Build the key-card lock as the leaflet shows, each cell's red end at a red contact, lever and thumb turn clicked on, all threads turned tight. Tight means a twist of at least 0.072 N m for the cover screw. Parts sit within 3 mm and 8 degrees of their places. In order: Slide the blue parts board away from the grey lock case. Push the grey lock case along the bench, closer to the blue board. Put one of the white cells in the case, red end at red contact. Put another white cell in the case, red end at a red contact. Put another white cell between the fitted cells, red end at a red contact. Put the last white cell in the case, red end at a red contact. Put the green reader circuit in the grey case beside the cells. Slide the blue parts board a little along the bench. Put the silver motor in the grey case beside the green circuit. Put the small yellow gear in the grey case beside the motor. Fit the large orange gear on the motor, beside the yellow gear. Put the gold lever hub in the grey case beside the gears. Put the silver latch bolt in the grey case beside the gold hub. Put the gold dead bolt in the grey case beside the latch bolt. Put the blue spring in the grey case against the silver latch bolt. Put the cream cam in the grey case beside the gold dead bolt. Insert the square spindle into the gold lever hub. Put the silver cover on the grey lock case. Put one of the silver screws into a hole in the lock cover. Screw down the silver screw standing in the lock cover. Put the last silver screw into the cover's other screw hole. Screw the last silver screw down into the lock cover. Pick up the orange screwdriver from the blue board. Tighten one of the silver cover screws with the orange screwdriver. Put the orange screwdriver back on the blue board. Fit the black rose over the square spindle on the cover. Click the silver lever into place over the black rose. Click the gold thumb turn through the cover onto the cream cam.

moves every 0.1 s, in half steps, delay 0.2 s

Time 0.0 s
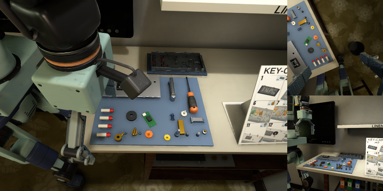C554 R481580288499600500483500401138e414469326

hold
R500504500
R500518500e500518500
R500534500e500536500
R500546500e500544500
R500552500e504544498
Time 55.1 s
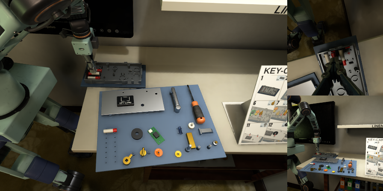C554 R448641386500600500502500600000e465524313

R498530500e513516513
R498528498
R500532498
hold
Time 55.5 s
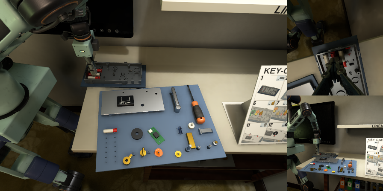C554 R448643386501600501502499600000e466526315

R500532498498500502500
hold
hold
R500506498
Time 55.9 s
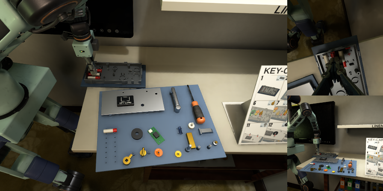C554 R448643386501600501502499600000e466526315

R500480496500502502517
R502456488500512500500
R507444476500526498500
R516466459498550498500e458464456
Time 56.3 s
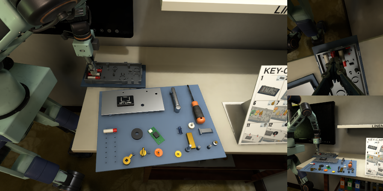C554 R448642386500600500502500600000e465525313

R522488443498570498500e456464458
R525498435498580498500e447460464
R525498431496584496500e443458472
R527498429494588496500
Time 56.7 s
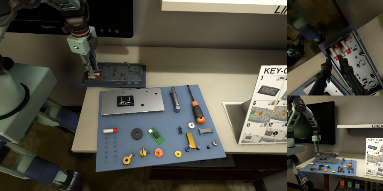C554 R451634377502600499537500593023e456517304

R527498427494588498500
R527500429496586498500
R527498429494584498500e454474490
R525498429494584500500
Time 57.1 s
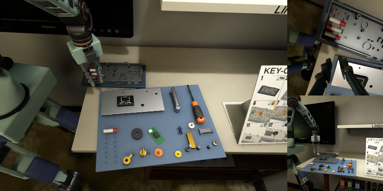C554 R457633362503600495586500550023e443508299

R527498429494586500500
R525498431494586502500
R527498429494586502500e480492495
R527498429494586502500e486496491
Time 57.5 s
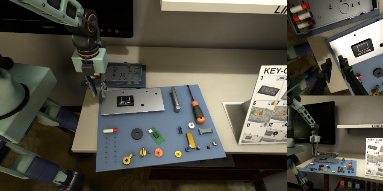C554 R462633346499600491599500487023e433503297

R525498429494586504500e488498490
R525498429496586504500e491502488
R525498431496584504500e493504486
R523498439496574504500
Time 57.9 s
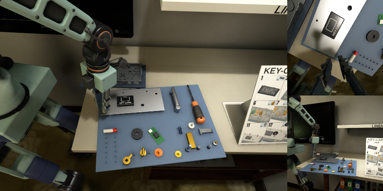C554 R468632330490599490569500428023e429501295

R518502451498560504500
R511514468498538502500
R507524484498518500500
R502518496
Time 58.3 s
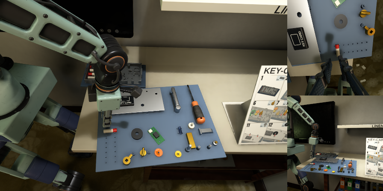C554 R473632317482598497519500402023e428502291

R500504500500500500500
hold
hold
R500516502
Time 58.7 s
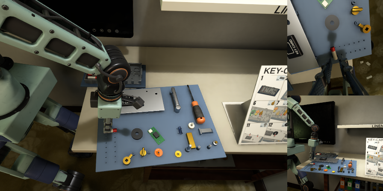C554 R473635315482598498511500401023e430504290

R502530502
R502538500
R502540500500500498500
R500532502
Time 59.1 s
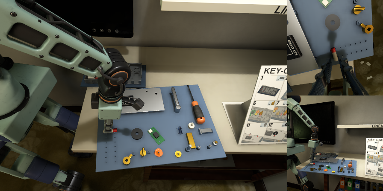C554 R474639315482598498511500401023e433506289

R500518500e512510493
Re504506492
hold
hold
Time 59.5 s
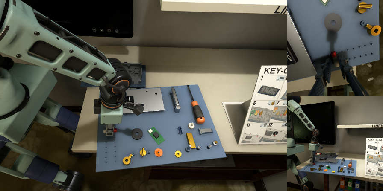C554 R474645315483598498511500401023e438509288

R500500500500500500487
hold
hold
hold
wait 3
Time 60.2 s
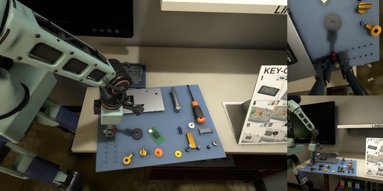C554 R474646315483598498511500401023e438509287

hold
hold
R500500500500500500496
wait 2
R498478502
R498458504500496500500
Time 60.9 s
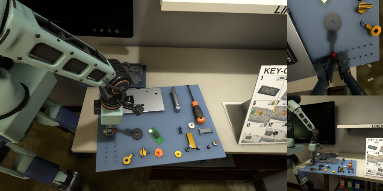C554 R474646315483598498511500401013e438509287

R495464516500482500500
R491484532500466500500
R484494553500446500500
R477494569500426500500e517500525
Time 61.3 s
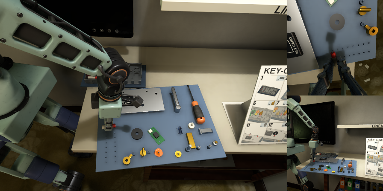C554 R473639317483598496520500402013e434506289

R473494579500416502500e523502527
R471494581500414502500e525502531
R473496583500414500500e527504533
R473496581500414500500e529506535
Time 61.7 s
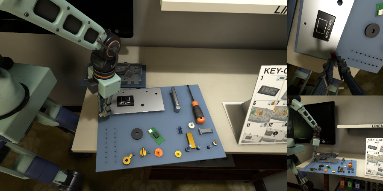C554 R468638333487598487570500429013e437505295

R473494581502416502500e529508535
R473494581502416502500e529510535
R473496581500414500500e530514537
R473496583502414500500e532516539
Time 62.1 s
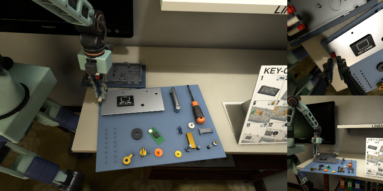C554 R462636351498598482599500487013e443506304

R475494583502414500500e530516541
R475494583502414500500e530518543
R473494581500416500500e530520543
R473494581500416500500e530522541
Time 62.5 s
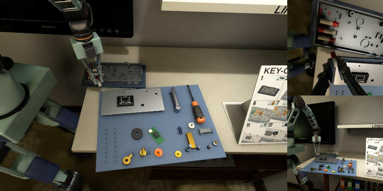C554 R457635370510598484585500552013e450509313

R475494581502414500500e526524541
R475496581502416500500e524524539
R477498567502430500500e521524533
R482502551502446500500e519522525
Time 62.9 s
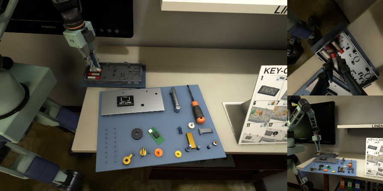C554 R451634388518598493536500593013e457514323

R491518528502468500500e517522521
R498534510
R500526502500498500500
hold
